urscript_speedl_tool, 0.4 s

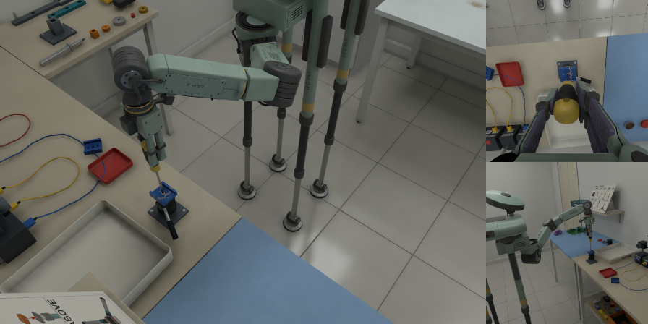R -232 767 682, 0 100 -1, 71 0 -71, 31. Base. Camera 1025, -1 76 65, 100 1 0

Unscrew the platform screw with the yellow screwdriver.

speedl(in_tool([-0.006, 0.003, -0.003, 0.00, 0.00, -1.79]), a=5)
rq_move(255)
set_base([0.000, 0.000, 0.000])
